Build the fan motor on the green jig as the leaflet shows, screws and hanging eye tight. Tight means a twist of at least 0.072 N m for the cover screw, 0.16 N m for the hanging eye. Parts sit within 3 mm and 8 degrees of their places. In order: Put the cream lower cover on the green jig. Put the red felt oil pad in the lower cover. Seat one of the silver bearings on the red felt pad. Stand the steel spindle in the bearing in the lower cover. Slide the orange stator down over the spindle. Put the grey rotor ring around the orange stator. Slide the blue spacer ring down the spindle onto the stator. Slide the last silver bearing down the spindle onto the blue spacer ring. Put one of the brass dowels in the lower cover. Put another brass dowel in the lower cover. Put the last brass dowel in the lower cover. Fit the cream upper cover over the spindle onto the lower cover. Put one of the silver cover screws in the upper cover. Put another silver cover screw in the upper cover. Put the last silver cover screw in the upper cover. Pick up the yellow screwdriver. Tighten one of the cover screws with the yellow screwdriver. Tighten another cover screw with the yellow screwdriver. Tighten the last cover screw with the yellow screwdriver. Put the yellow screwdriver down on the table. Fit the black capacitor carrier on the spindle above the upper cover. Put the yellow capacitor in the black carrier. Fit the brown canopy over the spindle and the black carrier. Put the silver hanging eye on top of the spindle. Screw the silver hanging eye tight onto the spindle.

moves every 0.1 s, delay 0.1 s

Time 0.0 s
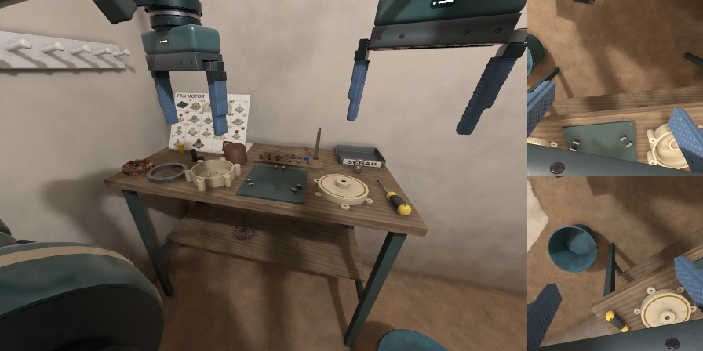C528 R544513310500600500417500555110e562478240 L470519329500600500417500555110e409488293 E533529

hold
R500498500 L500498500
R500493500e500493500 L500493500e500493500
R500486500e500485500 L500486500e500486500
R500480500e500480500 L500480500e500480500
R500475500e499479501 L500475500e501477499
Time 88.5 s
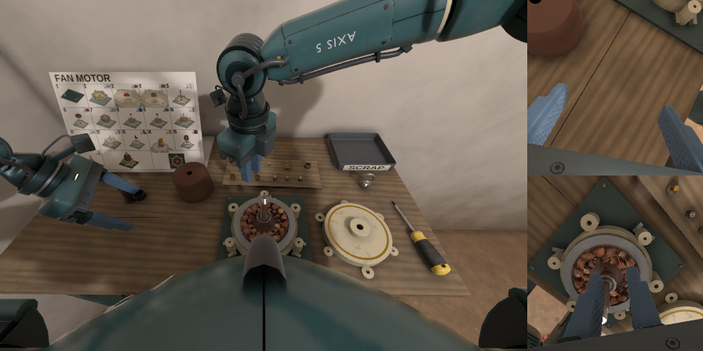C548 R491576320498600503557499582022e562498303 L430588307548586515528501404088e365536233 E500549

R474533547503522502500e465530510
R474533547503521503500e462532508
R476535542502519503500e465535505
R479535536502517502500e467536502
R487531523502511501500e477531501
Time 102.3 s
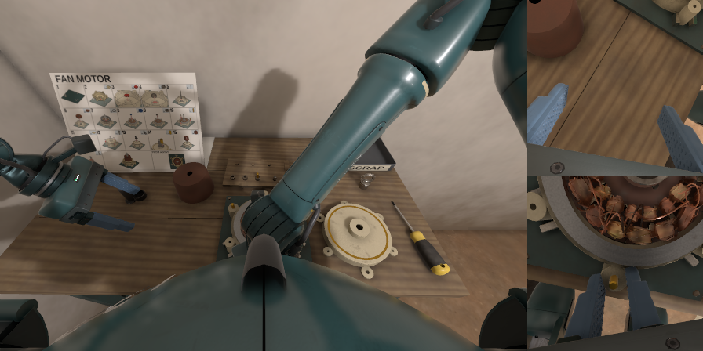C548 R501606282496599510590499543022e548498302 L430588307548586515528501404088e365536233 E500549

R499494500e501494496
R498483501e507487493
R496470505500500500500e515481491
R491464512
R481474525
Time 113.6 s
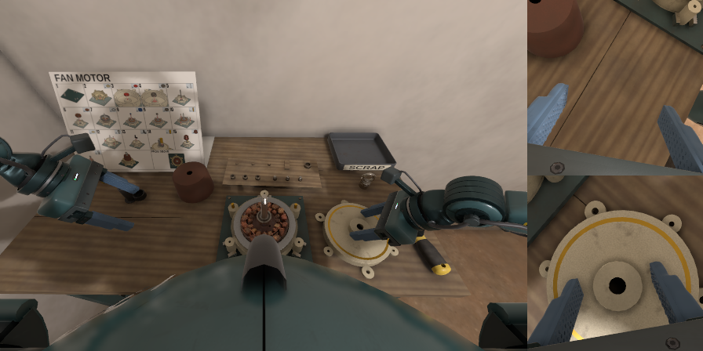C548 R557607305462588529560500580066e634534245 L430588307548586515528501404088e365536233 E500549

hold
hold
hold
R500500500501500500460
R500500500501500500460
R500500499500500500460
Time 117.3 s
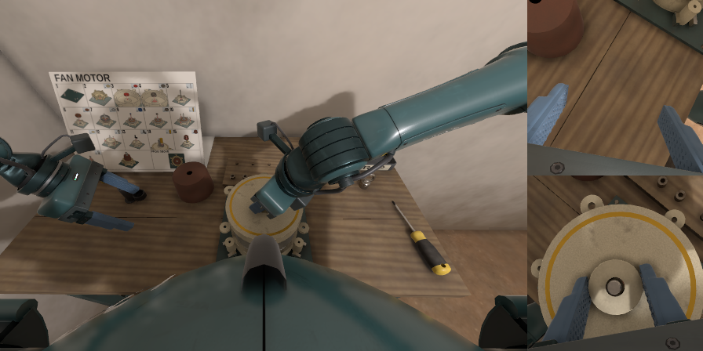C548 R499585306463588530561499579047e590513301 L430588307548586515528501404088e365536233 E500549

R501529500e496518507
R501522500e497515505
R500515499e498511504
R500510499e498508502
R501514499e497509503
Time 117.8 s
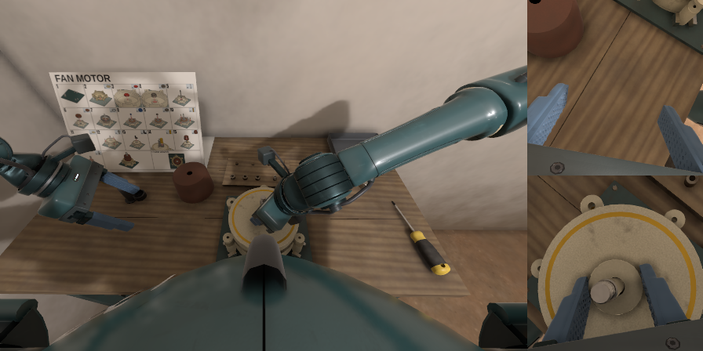C548 R499594306462588530561499579047e588520304 L430588307548586515528501404088e365536233 E500549

R502518500
R503521500
R503520500
hold
hold
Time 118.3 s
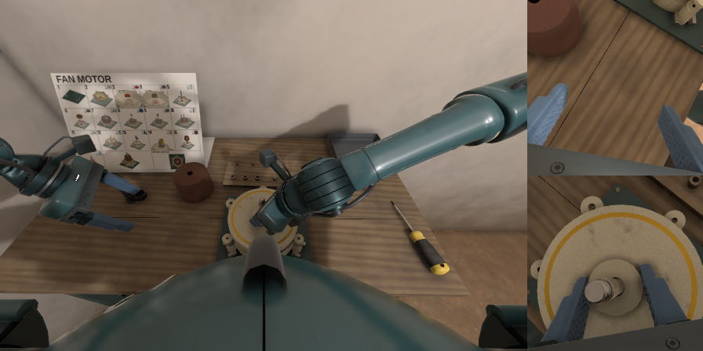C548 R498595306460586530560500580047e589521304 L430588307548586515528501404088e365536234 E500549

R500500501500500500500 L500500501
hold
L500500501
hold
hold
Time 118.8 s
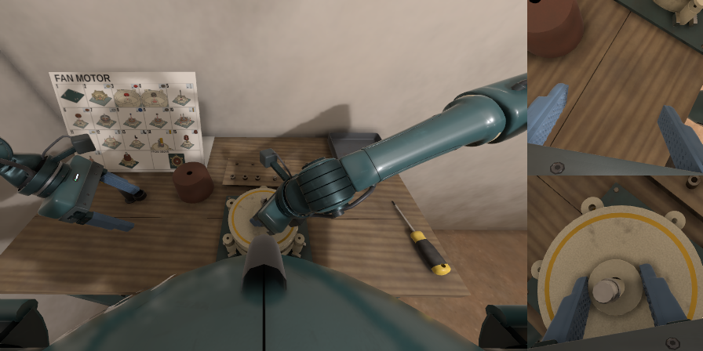C548 R498595306460586531560500580047e589522303 L430588307548586515528501404088e365536233 E500549

R500498500
R501497500499501500500
hold
hold
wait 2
R501500499
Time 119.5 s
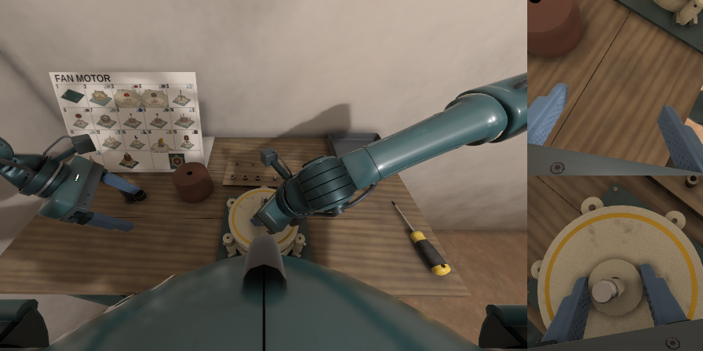C548 R499594306460587530561500579047e590521303 L430588307548586515528501404088e365536233 E500549

hold
R501501499
R500501500
R500501500
R500501499
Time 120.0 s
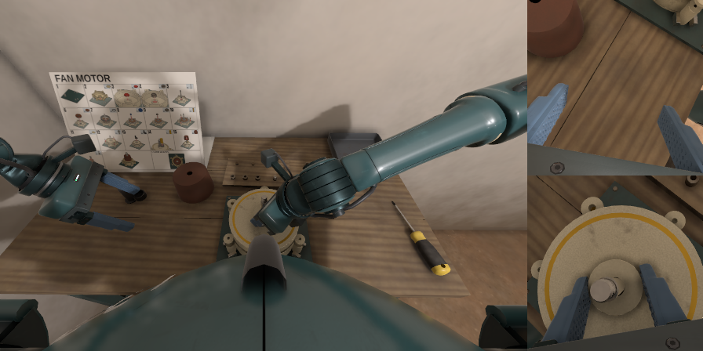C548 R499595306460586530561500579047e590522303 L430588307548586515528501404088e365536233 E500549

R500502499
R500503499
R500503499
hold
hold
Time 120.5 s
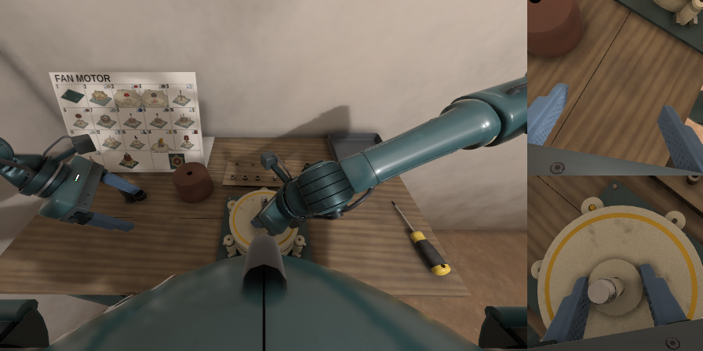C548 R499597306460587530561500579047e590523303 L430588307548586515528501404088e365536233 E500549

hold
hold
R500503499
R500506499
R500508499e497505501
R500507499e497504501
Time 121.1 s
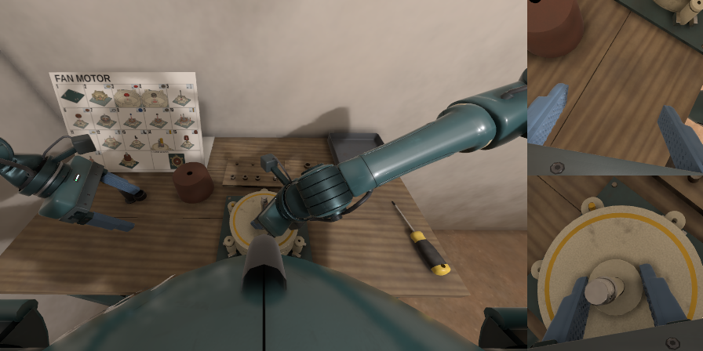C548 R499598306460586531561500579047e589524304 L430588307548586515528501404088e365536233 E500549

R501506499e498502501
Re498503501
hold
hold
R500507500500500499510
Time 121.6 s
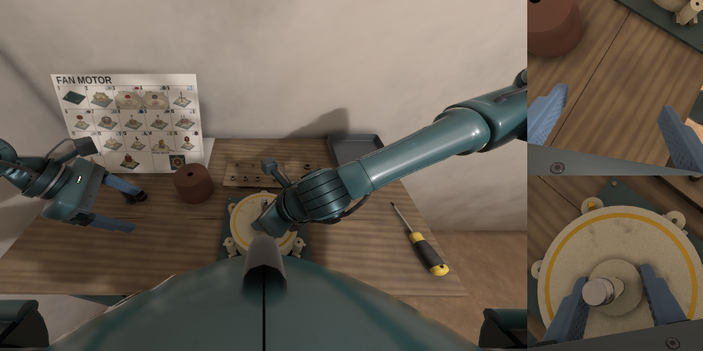C548 R499600306460586531561500579047e589525304 L430589307548586515528501404088e365536233 E500549

hold
hold
hold
R499506498
R499497498
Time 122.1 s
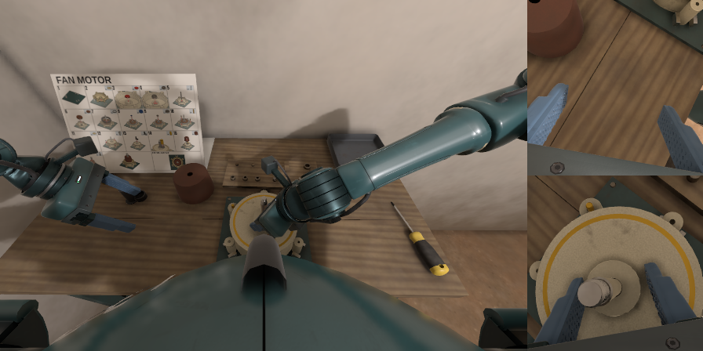C548 R499600307460586531561500579056e589525304 L430589307548586515528501404088e365536233 E500549

R499484498499500499500
R500462500
R501446501e507459486
R500441501e508457483
R499446502500501500500e507465483
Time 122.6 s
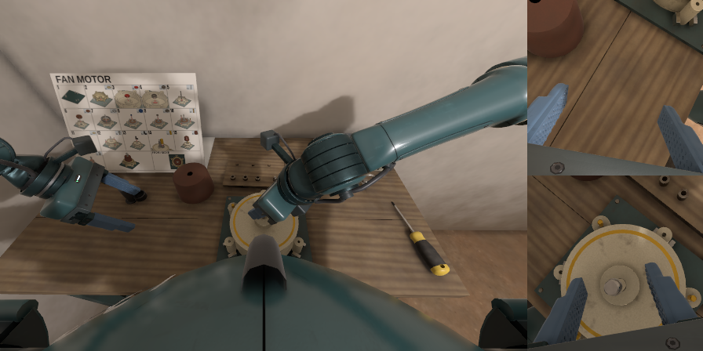C548 R499579306460587531561500579057e592510299 L430588307548586515528501404088e365536233 E500549

R502464510498503498500
R505486519495505495500
R507509532492509492500
R508527541490512490500
R510537546488514490500
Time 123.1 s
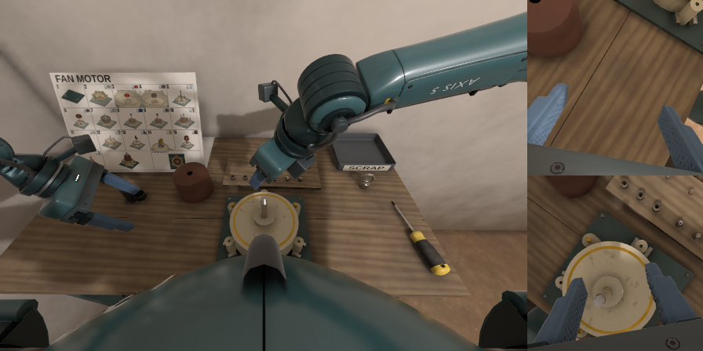C548 R501574318473593525571501571057e589506299 L430588307548586515528501404088e365536233 E500549

R510541547487514490500
R511542547487514490500e471523518
R510541546487514490500
R509540544488513490500
R508539538489512492500
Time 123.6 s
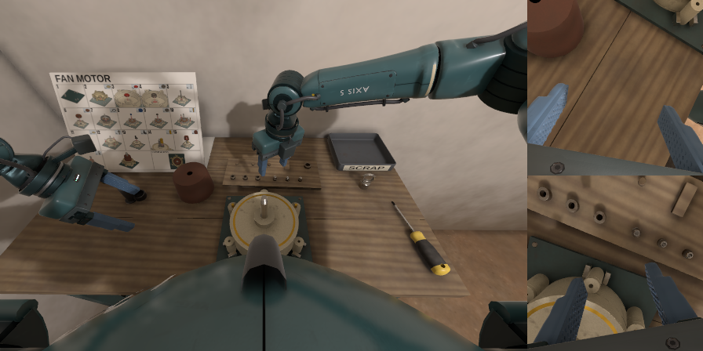C548 R505593341493599507585502552057e578516307 L430588307548586515528501404088e365536233 E500549

R506533524493508495500
R503526511
R501514504500501499500
hold
hold
